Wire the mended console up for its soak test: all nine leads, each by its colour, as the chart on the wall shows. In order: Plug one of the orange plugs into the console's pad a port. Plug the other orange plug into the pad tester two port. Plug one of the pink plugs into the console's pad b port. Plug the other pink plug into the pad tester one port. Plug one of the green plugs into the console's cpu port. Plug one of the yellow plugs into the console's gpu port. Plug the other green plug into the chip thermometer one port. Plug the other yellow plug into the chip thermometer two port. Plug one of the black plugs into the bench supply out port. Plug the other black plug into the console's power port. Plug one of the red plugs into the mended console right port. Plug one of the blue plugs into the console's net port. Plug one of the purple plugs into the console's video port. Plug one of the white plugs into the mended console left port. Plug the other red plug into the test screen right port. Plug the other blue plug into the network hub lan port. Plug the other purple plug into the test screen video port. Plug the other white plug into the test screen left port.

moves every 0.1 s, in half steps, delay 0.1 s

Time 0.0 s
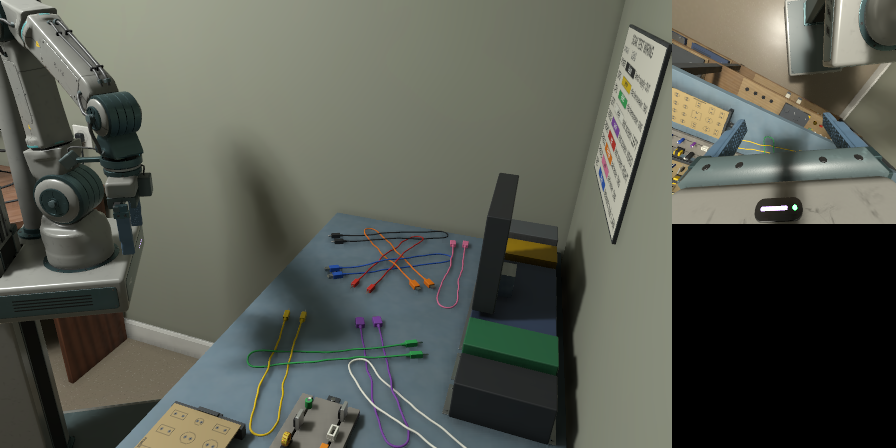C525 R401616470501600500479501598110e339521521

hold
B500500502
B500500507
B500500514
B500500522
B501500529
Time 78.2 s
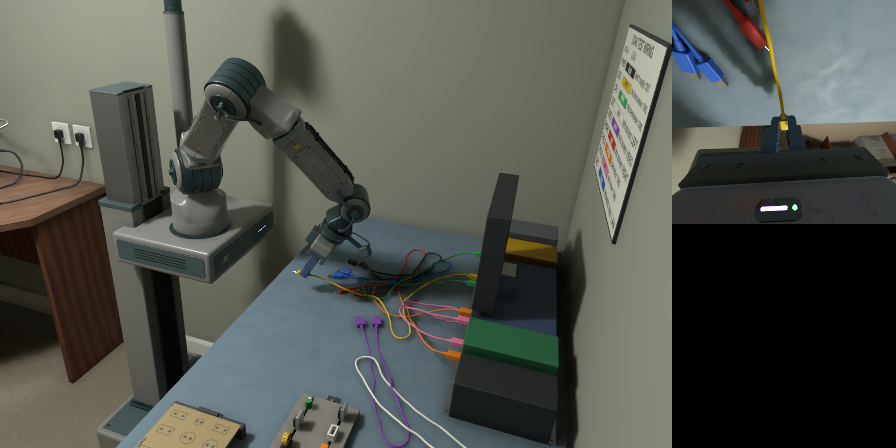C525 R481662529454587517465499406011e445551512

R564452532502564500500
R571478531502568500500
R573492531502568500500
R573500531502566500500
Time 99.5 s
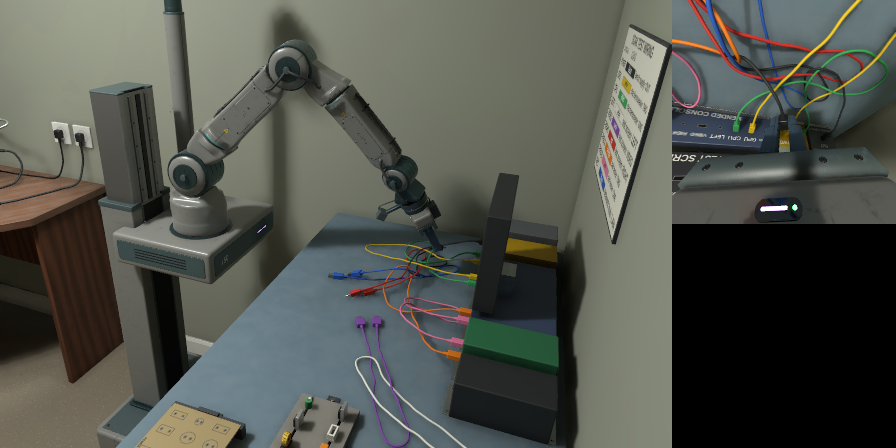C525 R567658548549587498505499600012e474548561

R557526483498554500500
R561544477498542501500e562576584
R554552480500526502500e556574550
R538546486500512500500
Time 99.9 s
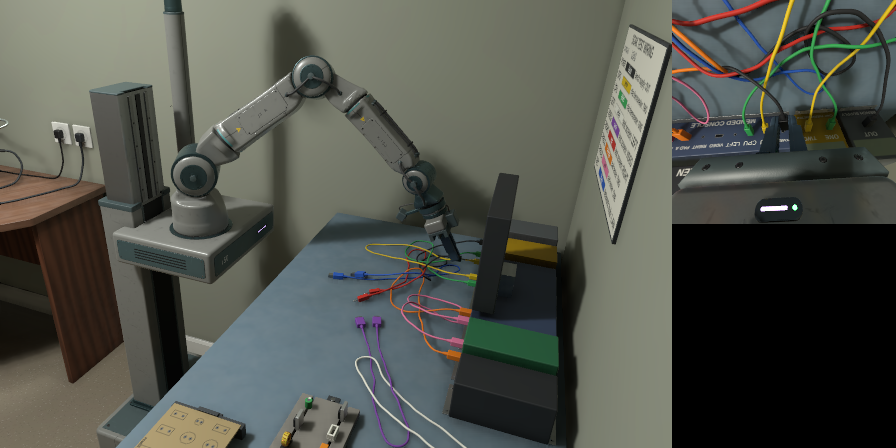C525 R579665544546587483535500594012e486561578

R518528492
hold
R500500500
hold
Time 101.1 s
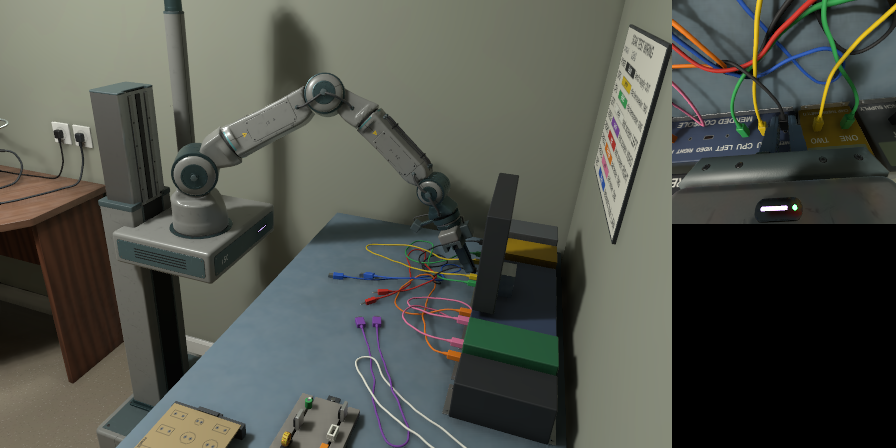C525 R586668540548586480537501593012e490568578

R516500493
R516500493499500498500
R520500492
R522500493499500496500
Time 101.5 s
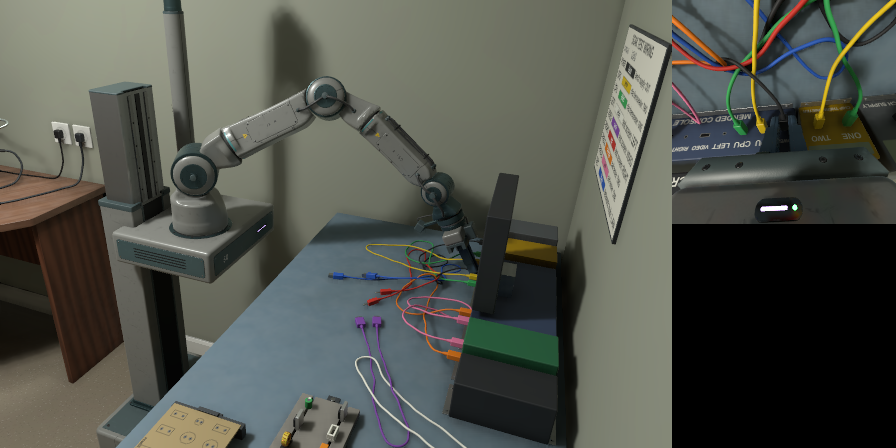C525 R588668539547586480537502593012e491571578

R520500492
hold
R504500499
R495498503500500500500
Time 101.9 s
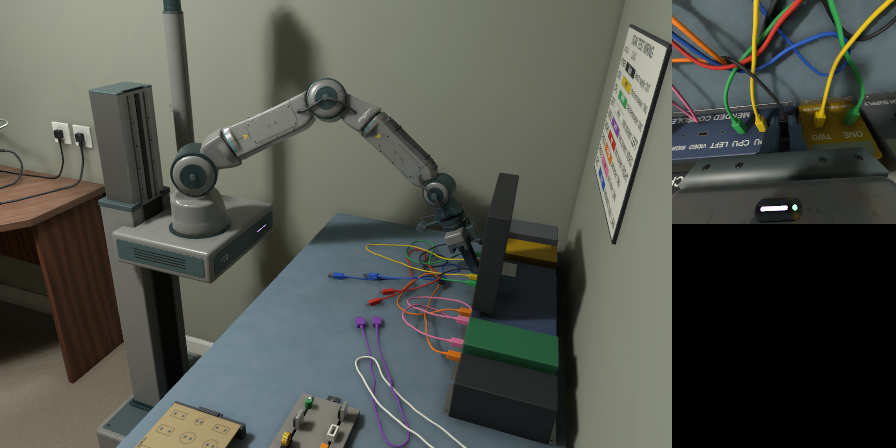C525 R589668539548585480536501593012e492571577

R493498503
hold
R494498501500500500500
hold
hold
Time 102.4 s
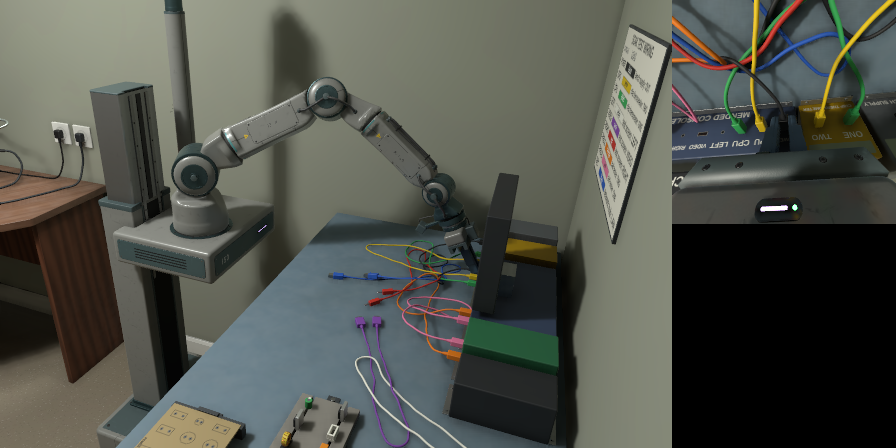C525 R589668539548585480536501593012e491570577

R494498501500500502510
R494498501500500502507
hold
hold
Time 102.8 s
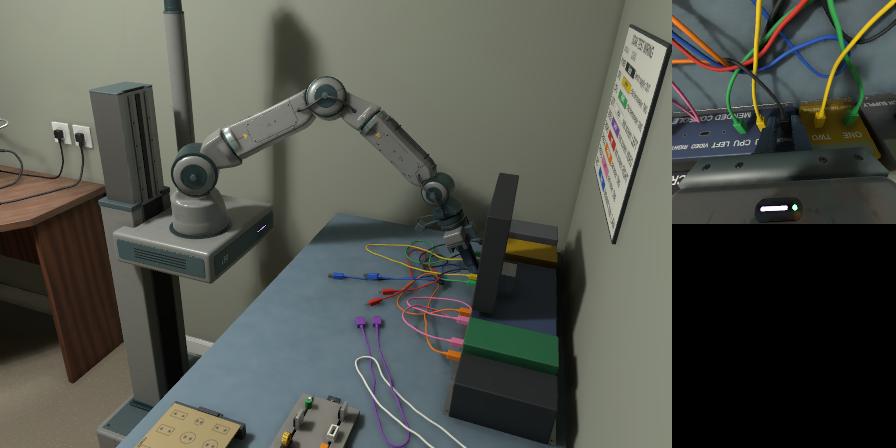C525 R588667539548586480536502593019e491570577

R498498501
R488476506
R473452508500504500500
R454438504502518500500
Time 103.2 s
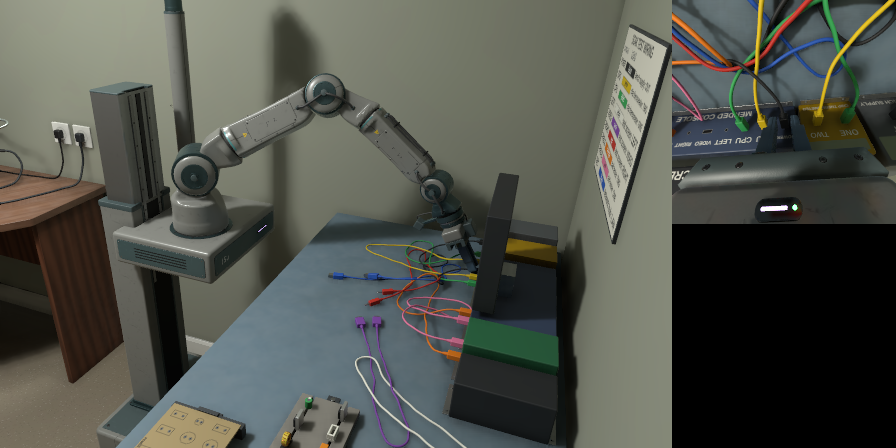C525 R585663540547586479537502593019e488566579

R438444494501536502500
R436466483501552504500
R442488474501562504500
R446502469501568504500
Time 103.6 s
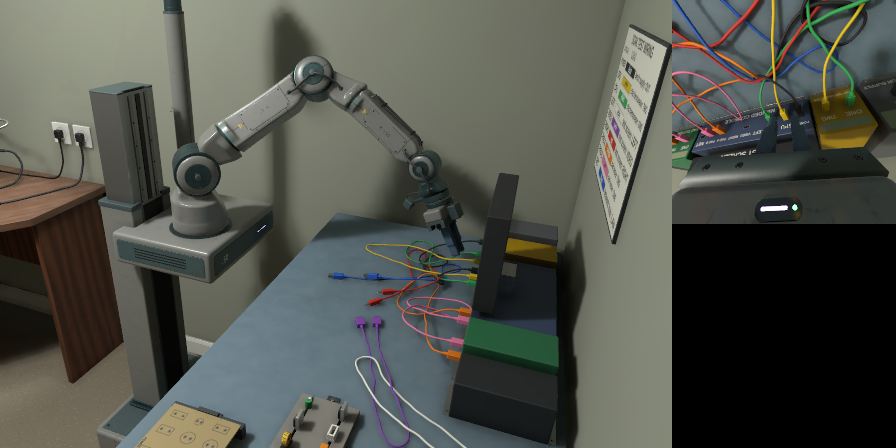C525 R573655537537587467566501575019e483562593

R448504467501570504500
R448502469501568504500e511550550
R448502469503568503500e514548536
R445502471503568503500
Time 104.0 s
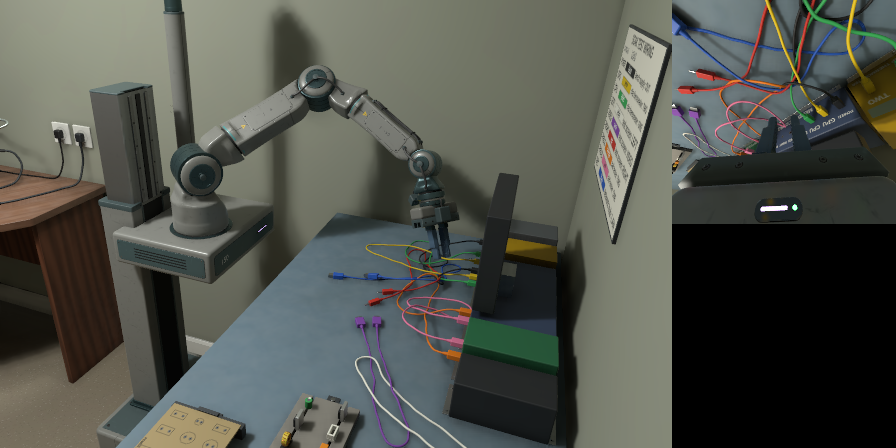C525 R562655531516588456594500534019e485571603

R445502471503568503503
R447504473502566500500
R446502475502566500500
R446502477504566501500
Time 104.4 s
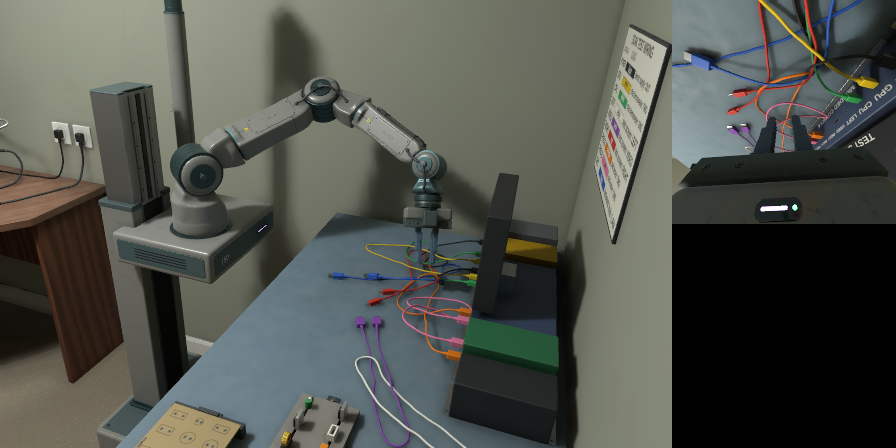C525 R550655526494589456599500486022e488578604

R448500476504568501500
R450502476504568501500
R450502478502566499500e518520475
R449504480502564499500e516520477
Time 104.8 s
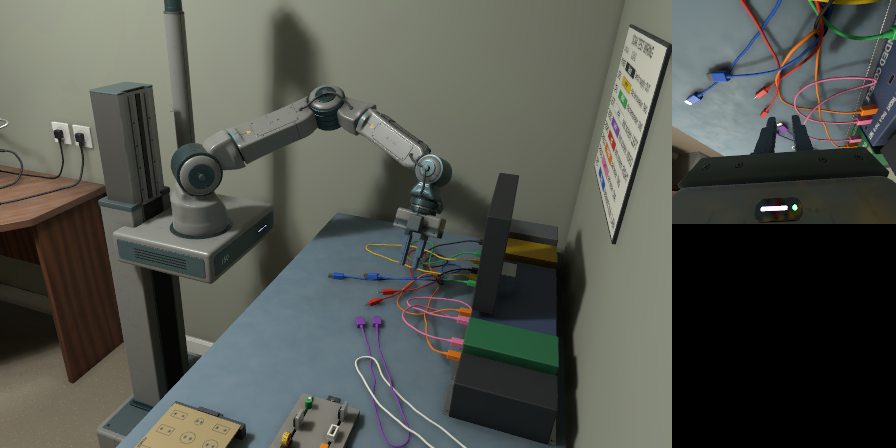C525 R539656521475591467580500440022e492582599

R447506479502564499500
R444522477502560499500
R442536476500550498500
R451546480500532500500
